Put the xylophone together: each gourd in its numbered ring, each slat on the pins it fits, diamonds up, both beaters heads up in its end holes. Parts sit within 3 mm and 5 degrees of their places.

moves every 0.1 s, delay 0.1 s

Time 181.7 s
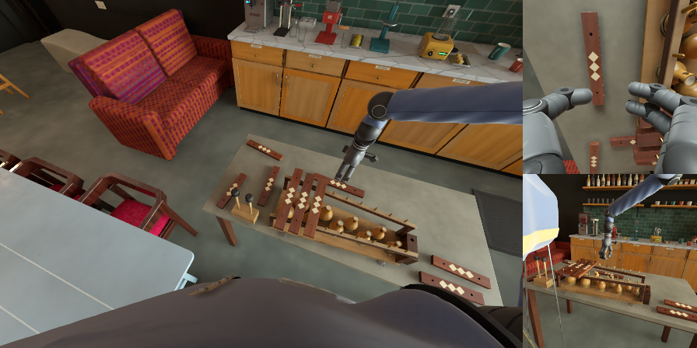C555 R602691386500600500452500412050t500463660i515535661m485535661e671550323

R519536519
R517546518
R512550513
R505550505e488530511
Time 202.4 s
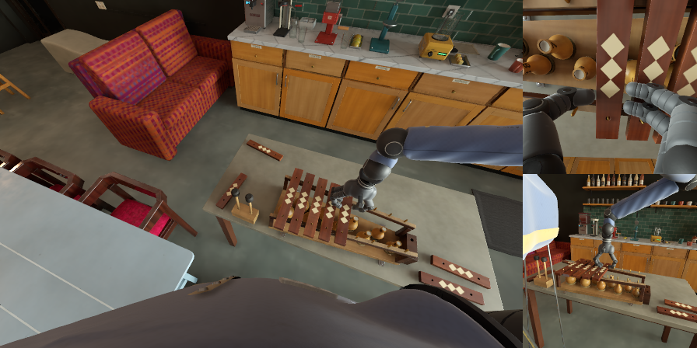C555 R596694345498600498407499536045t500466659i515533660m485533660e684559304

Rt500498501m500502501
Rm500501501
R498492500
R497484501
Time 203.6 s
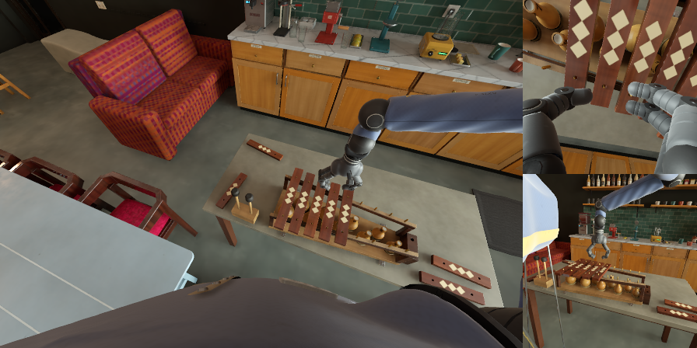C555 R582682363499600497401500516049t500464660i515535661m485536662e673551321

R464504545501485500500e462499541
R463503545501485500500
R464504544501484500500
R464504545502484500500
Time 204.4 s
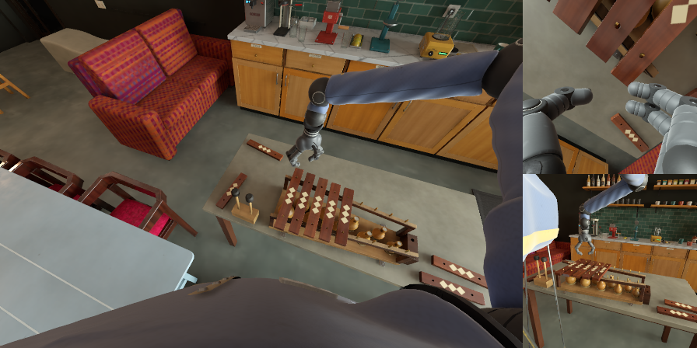C555 R551687404500600497405499468049t500464660i515535661m485536662e634552355

R464503545502485500500e453502524
R464503545502485500500
R464503545502484500500
R464504545501484500500
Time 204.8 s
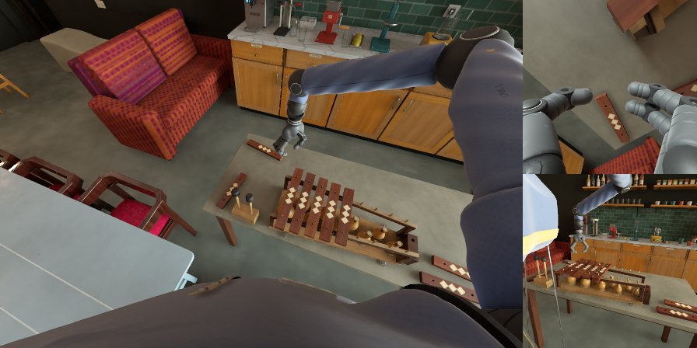C555 R539689420500600498413499451049t500464660i515535661m485536662e619553363

R465505544501484500500e443505518
R466506543502483500500e443505515
R470507538502482500500e446507512
R475510531502481500500e451510510
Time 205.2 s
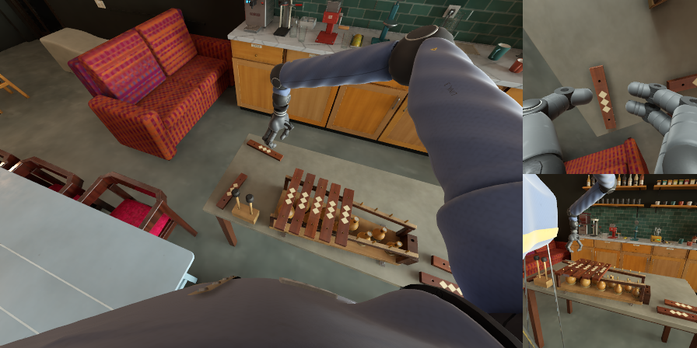C555 R523692441500600498430499429049t500464660i515535661m485536662e590555371

R477515528502484500500
R478523528502489500500
R479534527502494500500
R481543524
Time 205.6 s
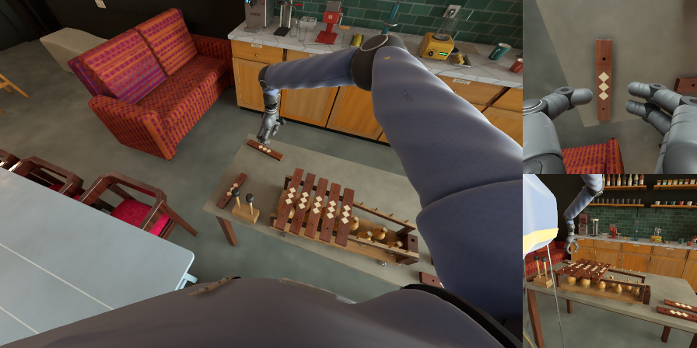C555 R515699452500600499443499418049t500464660i515535661m485536662e575560374

R486549517
R491548510
R496540504
R499528500e473538489
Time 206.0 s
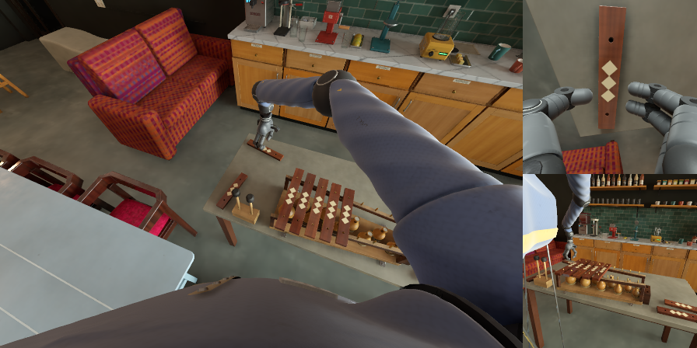C555 R510719459500600499444499417049t500464660i515535661m485536662e555578371

R501515499
hold
hold
hold
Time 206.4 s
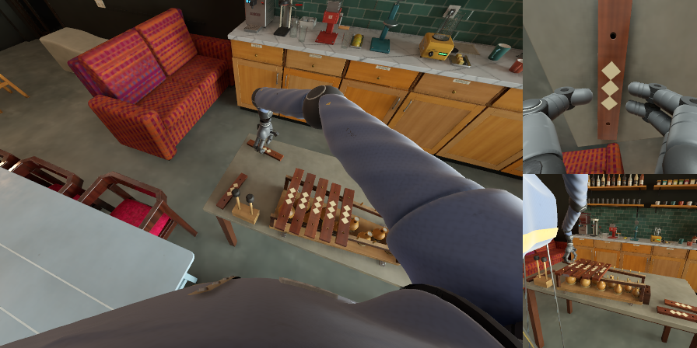C555 R510725460500600500444500417049t500464660i515535661m485536662e549587369

hold
hold
R501499496
hold
hold
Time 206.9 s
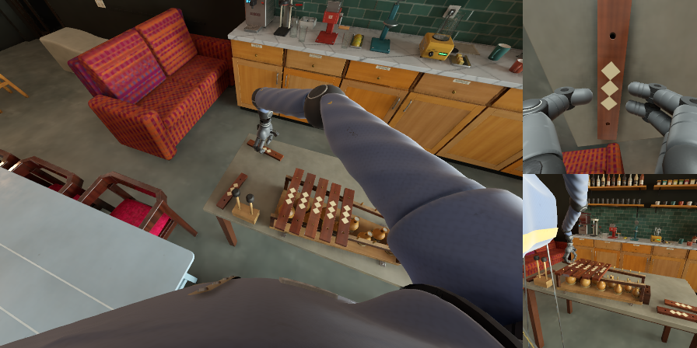C555 R510725459500600500444500417049t500464660i515535661m485536662e550587369

R500498497
hold
hold
R500502498
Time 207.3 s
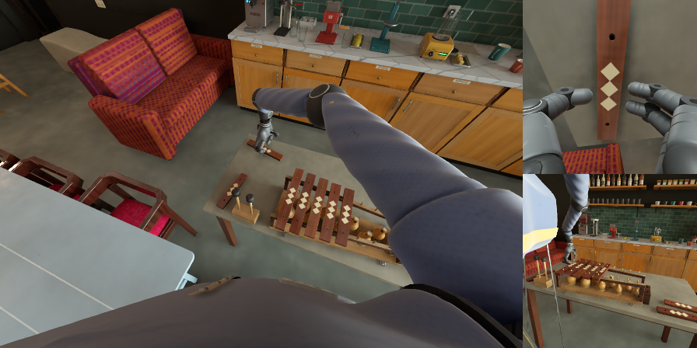C555 R510725459500600500444500417049t500464660i515535661m485536662e551587369

R501507498
R501512497
R500514497
R499512497
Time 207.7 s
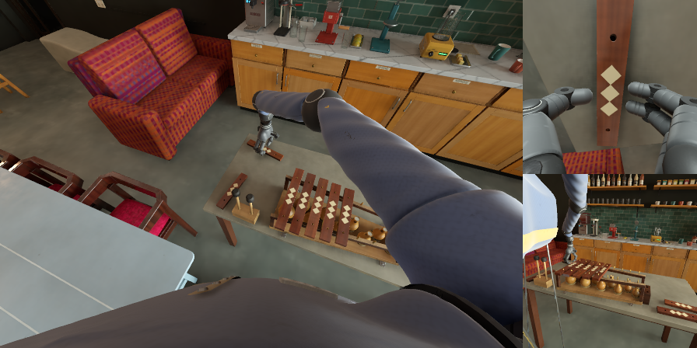C555 R510729459500600500444500417049t500464660i515535661m485536662e549590368

R500509497500500499500
R500503498
hold
hold
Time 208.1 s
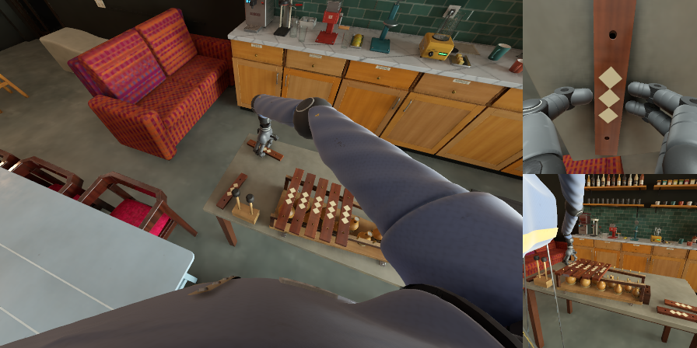C555 R510733459501600500444500417049t500464660i515535661m485535661e543595366

R501499497
hold
Rt500501499i500499499m500498499
Rt500505499i500495499m500495499
R500500496
Ri500495499
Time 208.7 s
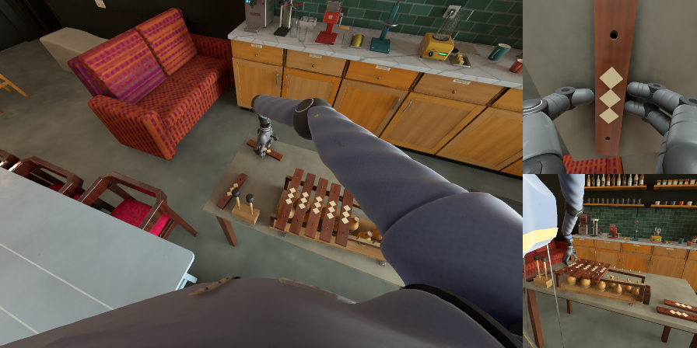C555 R510733459501600500444500417042t500467659i515532660m485532660e543595366

Rt500506500i500495500m500495500
R501499497t500501500i500499500m500495500
Rm500499500
Rt500505497i500496498m500497498
Rt500510496i500492497m500494497
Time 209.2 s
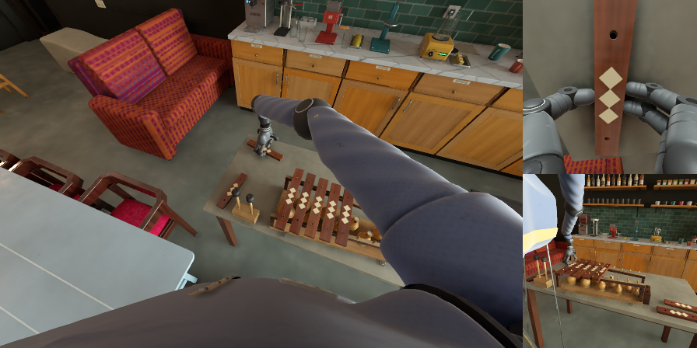C555 R510733459501600500444500417040t500468659i515530660m485530660e543595366

Rt500512495i500491497m500491497
Ri500491497
Rm500491497
Ri500491497
R500493497
R500484497
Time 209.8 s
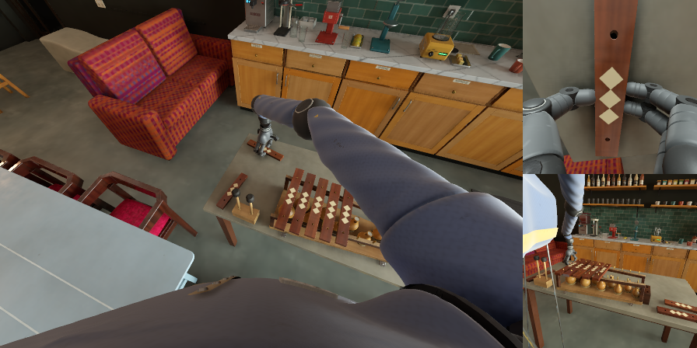C555 R510733459501600500444500417037t500470658i515529660m485529660e544595366

R501470496
R503457494
R506448491
R508445486
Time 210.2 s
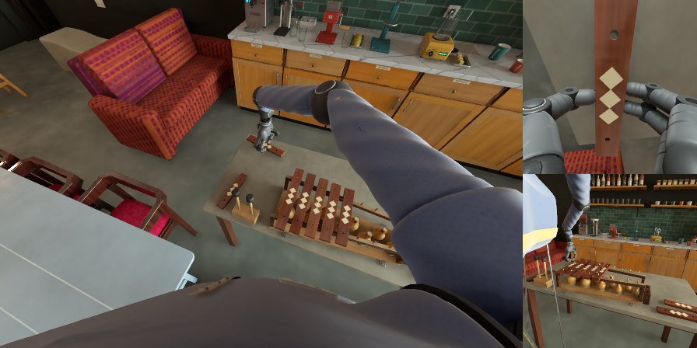C555 R512718457501600501444501417037t500470658i515529660m485529660e560580371

R512447480
R516450476e545461503
R520458471498501501500e547468499
R522464469498503501500e546474496
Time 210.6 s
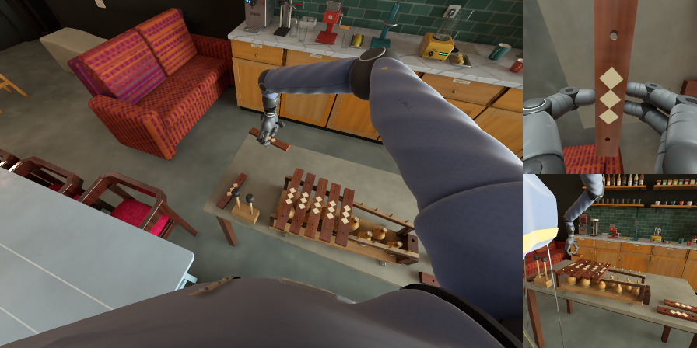C555 R517700450501600501444502417037t500470658i515529660m485529660e576566373

R523473468498509500500
R522480469499515500500
R523486466499518500500
R527488462499519500500
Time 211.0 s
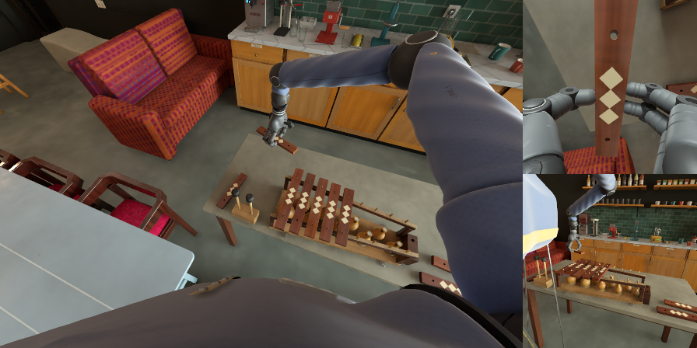C555 R528689435500600501430501429037t500470658i515529660m485529660e602557369

R530491458498518500500
R532494456498516500500e546499482
R533496454499514500500
R533497454499513500500
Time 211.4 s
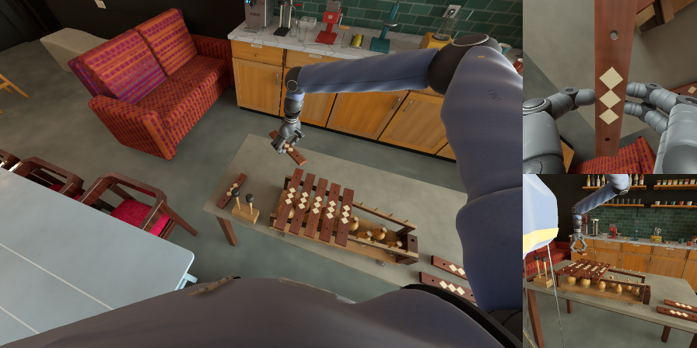C555 R541687418500600501415501448037t500470658i515529660m485529660e622556361

R533498453499514500500
R533497454499514500500
R533497454499513500500e543501473
R532498455499513500500e540499473
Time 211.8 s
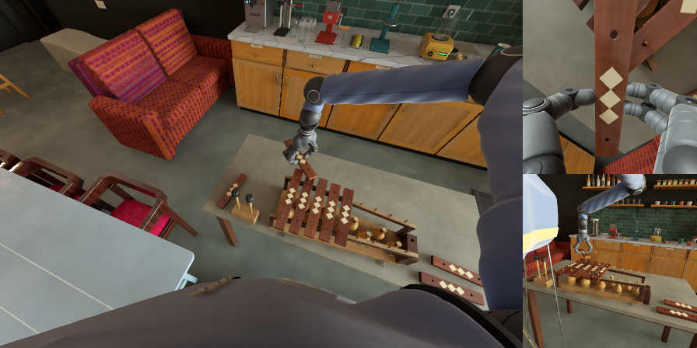C555 R553687401500600501407501463037t500470658i515529660m485529660e637557353

R532498454499513500500
R533497454498514500500
R533496454499514500500
R533497454499513500500e538501464
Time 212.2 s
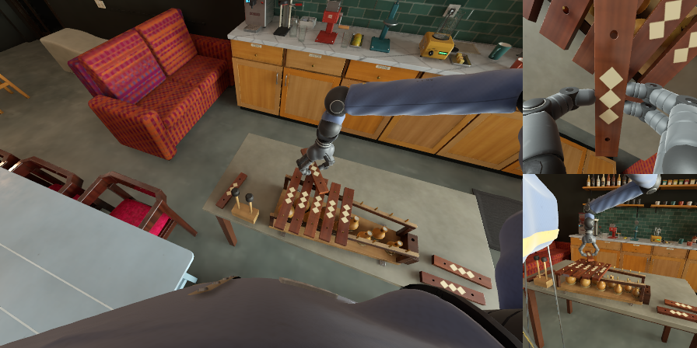C555 R568685380500600501401500484037t500470658i515529660m485529660e658556337

R533497455499513500500e536499463
R533497455499513500500e536500460
R532498454499513500500e535501458
R533497454499513500500
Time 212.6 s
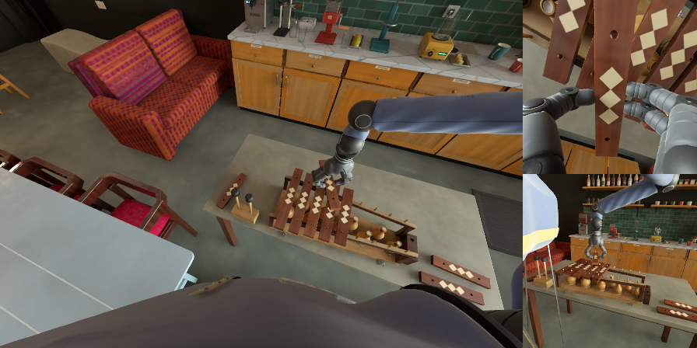C555 R582685362500600500400500503037t500470658i515529660m485529660e673557321

R533497455499514499500
R533497454499514499500
R532497454499513500500
R532497454500513500500
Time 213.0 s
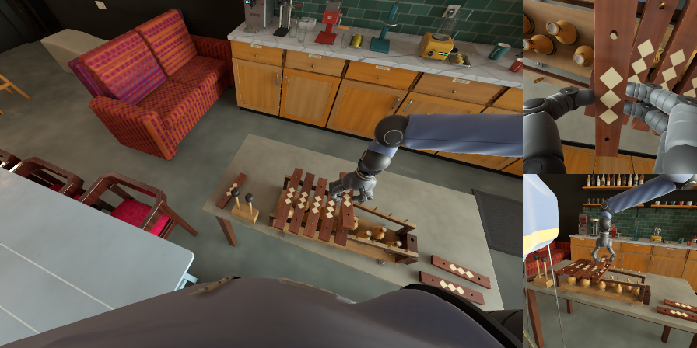C555 R594684346500600500402500521037t500470658i515529660m485529660e683557306

R527498461500512500500e522497451
R521500470499509500500e515498462
R512504482499506500500
R507510489
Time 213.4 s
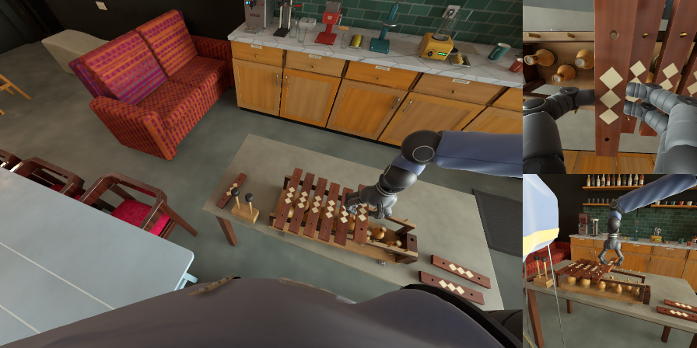C555 R605685331499600500407499536037t500470658i515529660m485529660e693557285

R503508495
R500503498
R498499499500500499500
R498498499
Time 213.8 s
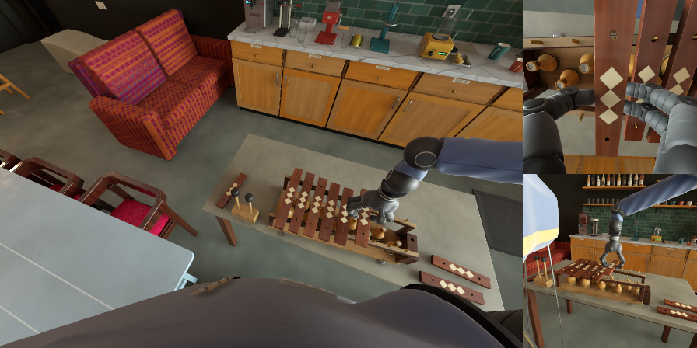C555 R606688330500600499407500537037t500470658i515529660m485529660e693558283

hold
hold
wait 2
R498498501
hold
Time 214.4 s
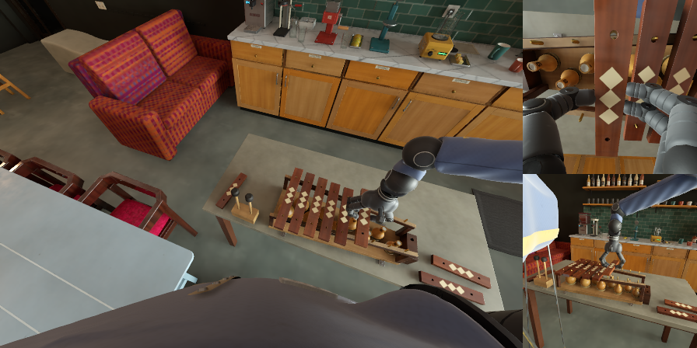C555 R606688330500600499407501537037t500470658i515529660m485529660e693558284

hold
hold
R499499499
R499501499
R499503499501500501500
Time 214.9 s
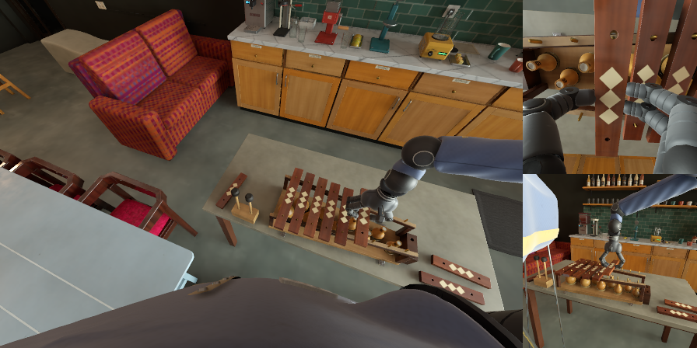C555 R606688330500600499407501537037t500470658i515529660m485529660e693558285

R498504499
R499504498
R499504499
R499504499
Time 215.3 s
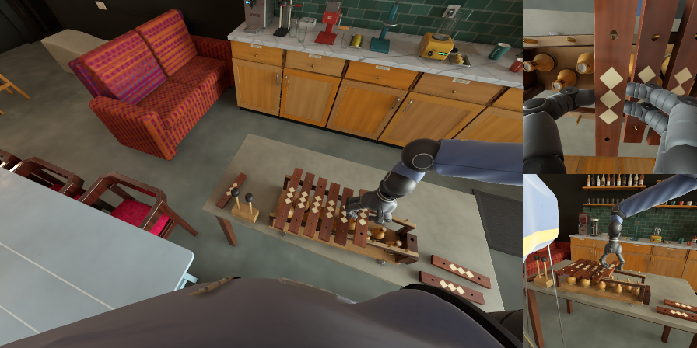C555 R606690330499600500407499537037t500470658i515529660m485529660e693559284

R498504500
R498504500501500501500
R499504499
R500504498
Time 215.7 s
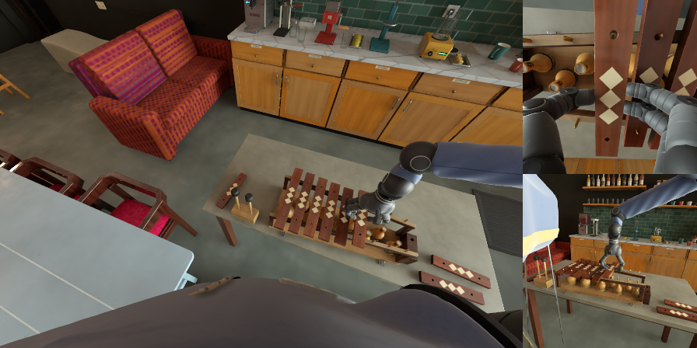C555 R606692330499600500407499537037t500470658i515529660m485529660e693560284

R499504499
R498504499
hold
R499499499
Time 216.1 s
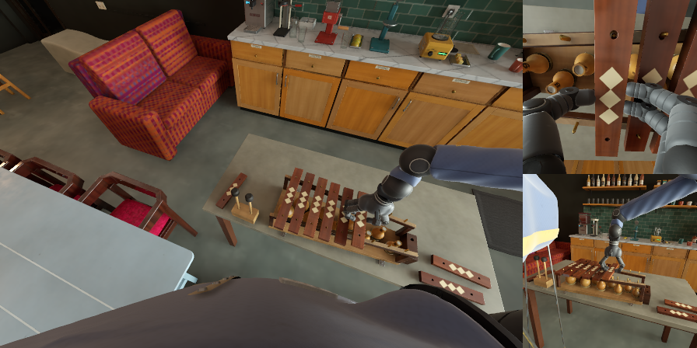C555 R606695330498600501407498537037t500470658i515529660m485529660e693561284

hold
hold
R499497499t500507497i500493498m500494498
R498496499t500502499i500498499m500498499
R498495499t500499500i500501500m500501500
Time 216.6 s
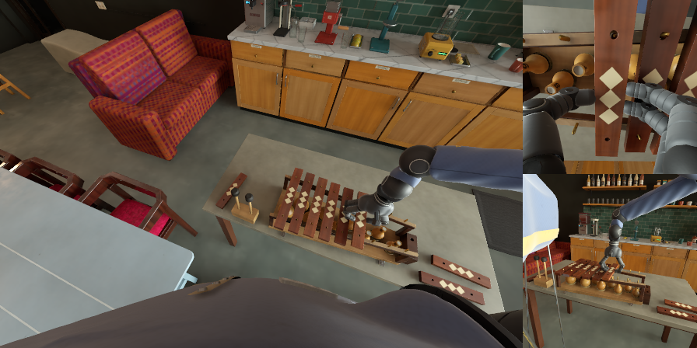C555 R606695330498600501407498537037t500470658i515529660m485529660e693561284

R499495499t500498500i500502500m500502500
Rt500497500i500503500m500503500
Rt500496501i500504501m500504502
Rt500496502
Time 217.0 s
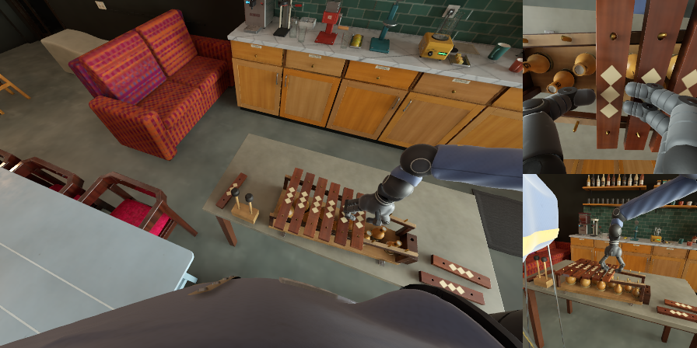C555 R606694330498600501407498537042t500468659i515531660m485531660e693561283

Ri500503501m500503501
R498497500i500502501
R498490500t500499500m500501500
R496482500
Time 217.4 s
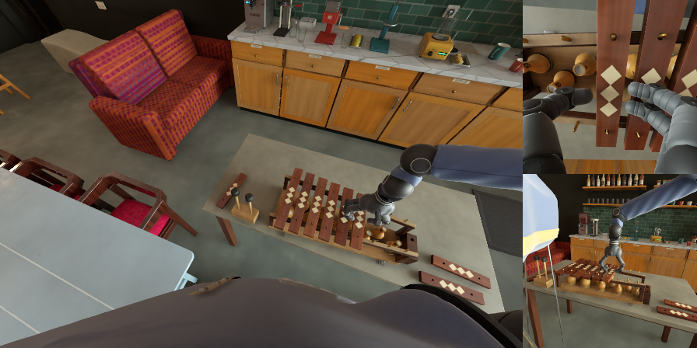C555 R606694330498600501407498537049t500464660i515535661m485535661e693561284

R489473502e497488506
R479470506
R465477513
R454488518499501499500
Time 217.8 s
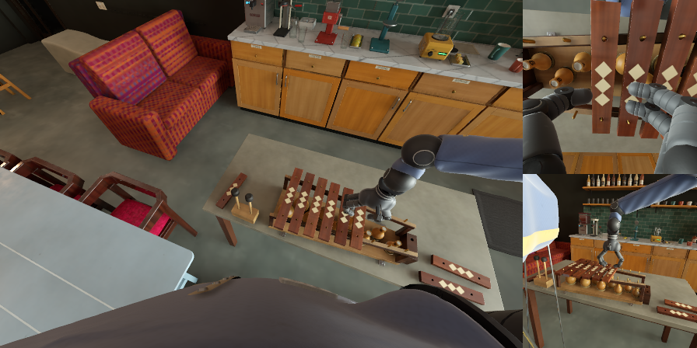C555 R602684332498600501407498537050t500463660i515535661m485535661e692557287

R448497520499502499500
R446502520e465504560
R446504519500502500500e461506557
R446503520e459505554
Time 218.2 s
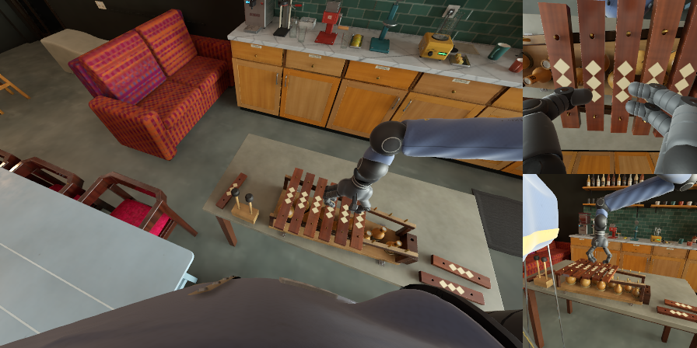C555 R580683340499600500408499539050t500463660i515535661m485535661e675558318

R446503519500501500500e457508550
R445503520500501500500e456508547
R445504520500502500500e456508543
R446504520e455508539
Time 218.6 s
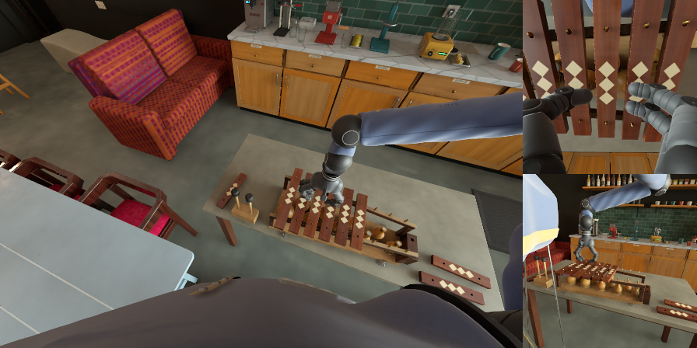C555 R561684348500600500409500540050t500463660i515535661m485535661e660561335

R446504520500501501500e453504536
R445503520500502501500e449490537
R445502520e447491534
R446503519501501500500e450499529
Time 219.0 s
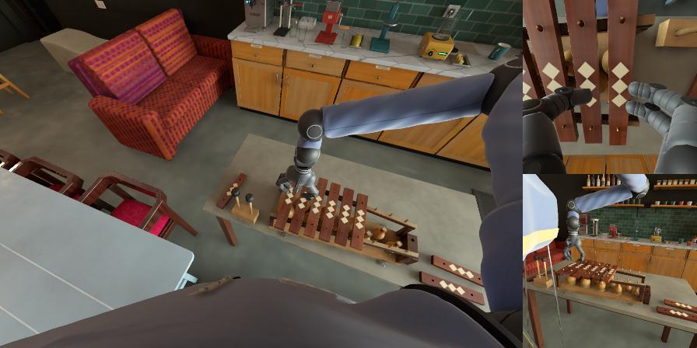C555 R536687358500600499410500543050t500463660i515535661m485535661e632560356

R446504520501501500500e453508524
R447503521501502500500e453509521
R447503520e452507519
R446503519500502500500e451507517
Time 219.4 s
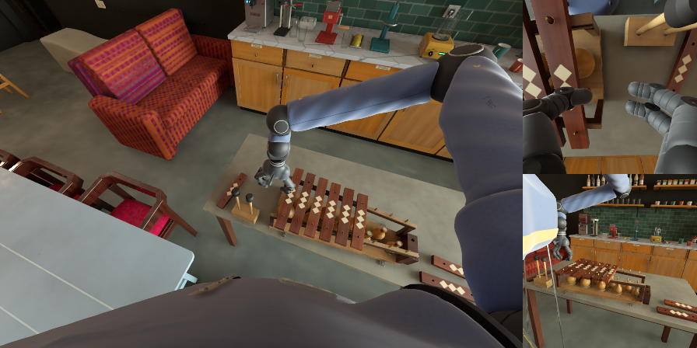C555 R517689366500600500411501545050t500463660i515535661m485535661e616561364

R446504519e450507515
R446504520
R447508520501502500500
R448512519501503500500
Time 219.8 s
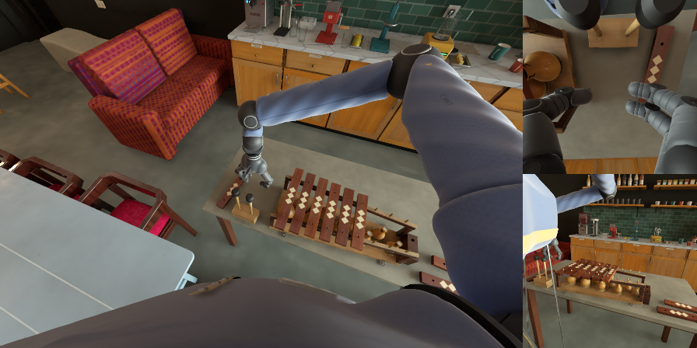C555 R495691374501600499411501546050t500463660i515535661m485535661e594564371

R452521518e454519504
R456529516501501501500e454521502
R464539513
R472545510
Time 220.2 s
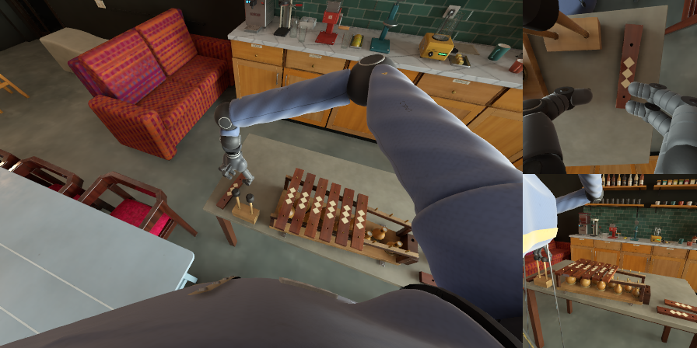C555 R476699382501600499413502549050t500463660i515535661m485535661e574571373

R483548506
R490545503e487539491
R496535501e493532492
R499523500e496519495
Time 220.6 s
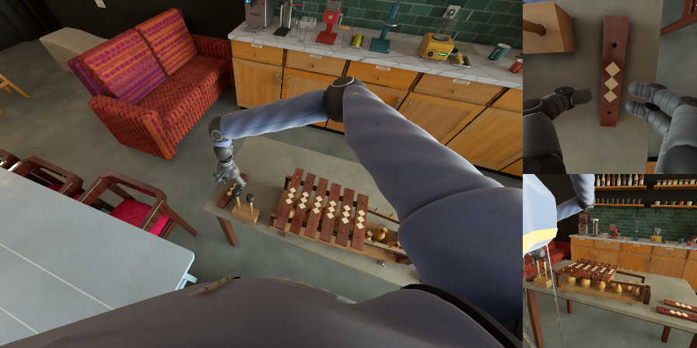C555 R467720385501600499413501549050t500463660i515535661m485535661e562588369

R500511500
hold
hold
hold
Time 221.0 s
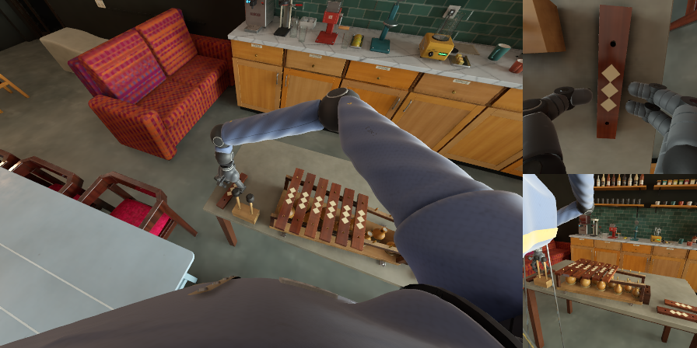C555 R466725386500600500413500549050t500463660i515535661m485535661e562590369

hold
hold
R500499498
hold
hold
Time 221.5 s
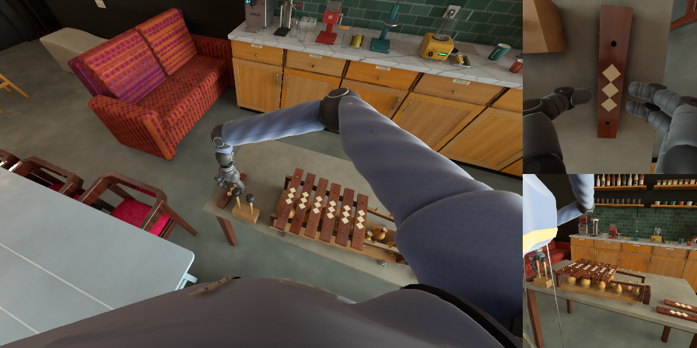C555 R467725386500600500413500549050t500463660i515535661m485535661e562590369

hold
R499504500500501500500
R499510501
R499515501
R499515500
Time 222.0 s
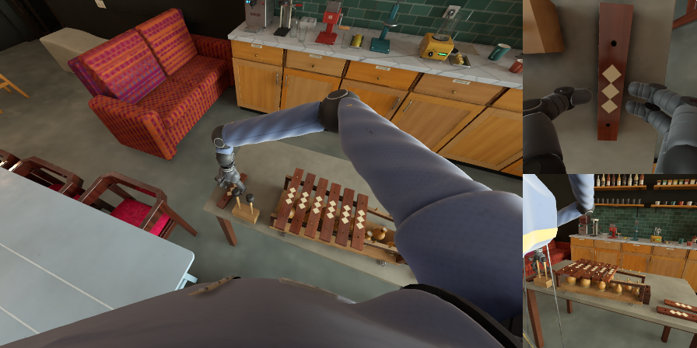C555 R467727386500600500413500550050t500463660i515535661m485535661e562591369

R499513499
R499509499
hold
hold
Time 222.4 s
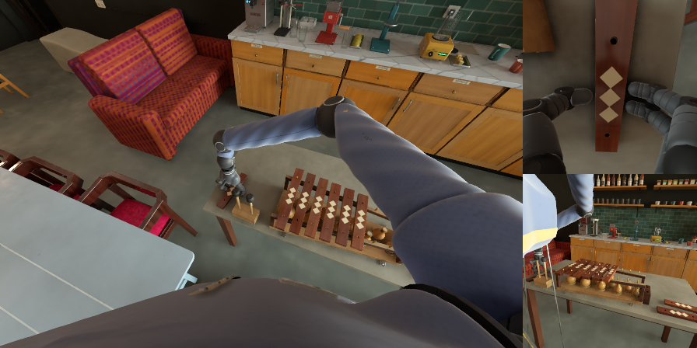C555 R467733386500600500413500550050t500463660i515535661m485535661e560595367

hold
R500501500t500504499i500496499m500496499
R500502500t500505499i500495499m500495499
R500502499500501499500
Ri500494500m500495500
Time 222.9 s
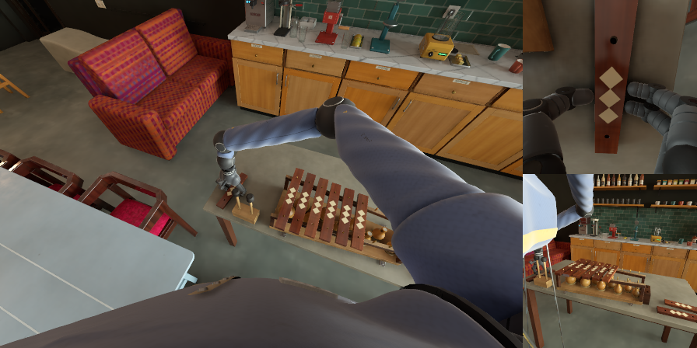C555 R467733386500600500413500550043t500467659i515532660m485532660e560596367

Rt500507500i500495500m500495500
Rt500502500i500499500m500499500
Rt500505498i500498499m500498499
Rt500508496i500494497m500494497
R499501499t500512494i500491496m500491496
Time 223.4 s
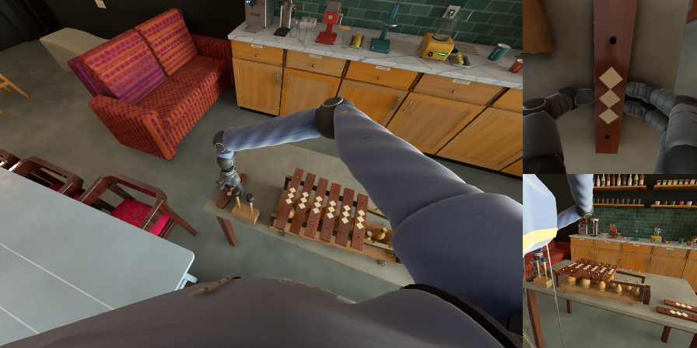C555 R467733386500600500414501550039t500469659i515530660m485530660e560596367

Rt500511495i500491497m500491497
hold
R500498499t500510496
R500491499
R499481499
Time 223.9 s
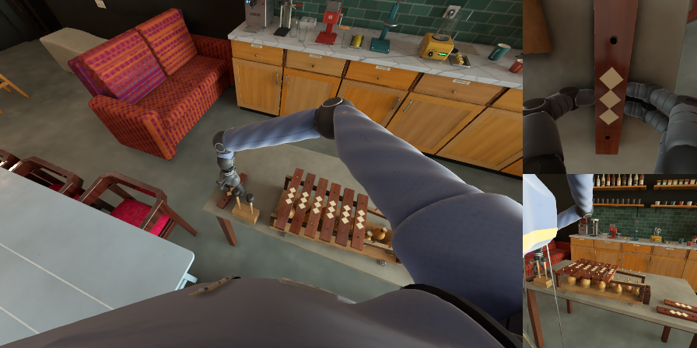C555 R467733386501600500414501550037t500470658i515529659m485529659e560596367

R498466500e505480506
R499453500e506470509
R503445500e512466509
R507443501e516466508
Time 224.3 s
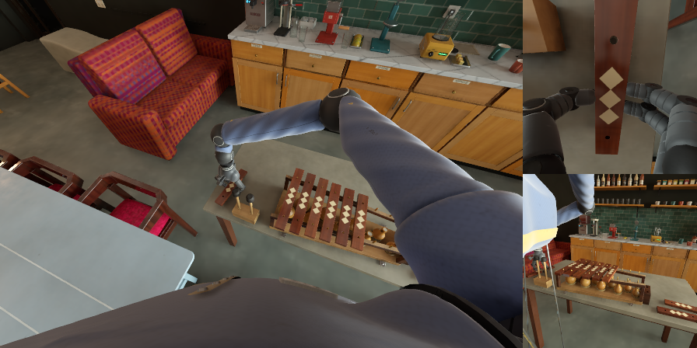C555 R467718386500600500414500550037t500470658i515529660m485529659e564584370

R516444504e524466506
R525449507499499500500e528466505
R535457511
R543467512499499499500
